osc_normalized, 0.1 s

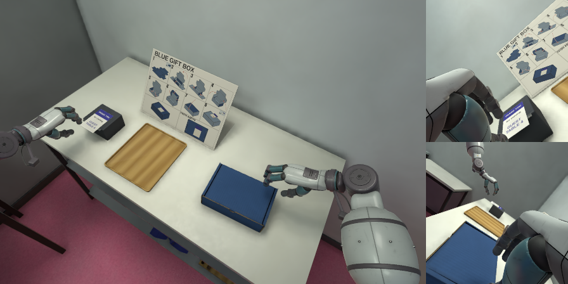R 717 -122 149, -3 35 -94, -10 93 35, 50, tips 21 23 153, 30 93 154, 6 93 154. L 511 646 134, 53 16 -83, -84 -1 -54, 27, tips 21 -34 153, 30 -82 155, 6 -82 154. Camera 264 -98 883, 53 28 -80, 54 -84 7

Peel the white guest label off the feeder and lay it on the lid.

[0.000, -0.001, 0.000, 0.000, 0.000, 0.000, 0.15, 0.000, 0.000, 0.000, 0.000, 0.000, 0.000, 0.000, 0.000, 0.000, 0.003, -0.001, -0.043, 0.005, -0.102, 0.001, 0.53, 0.000, 0.000, 0.000, 0.000, 0.000, 0.000, 0.000, 0.000, 0.000]
